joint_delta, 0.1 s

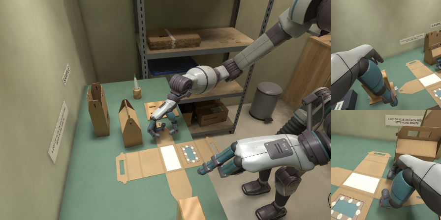R joints 48 24 -34 95 38 -59 42, 762 -33 29, -4 50 -87, 100 4 -3, 24, tips 24 28 133, 25 89 135, 9 54 93. L joints 37 59 -8 120 56 -63 40, 679 341 282, 21 -33 -92, -98 -4 -21, 85, tips 21 14 152, 21 -129 153, 9 -54 94. Torso joints 504. Base. Camera 895 598 697, -16 -77 -62, -98 21 0

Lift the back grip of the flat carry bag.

R499499499494501505497501t500500500i500501500 L528484473490484486501499t500498501i500501501m500500499 B500500500
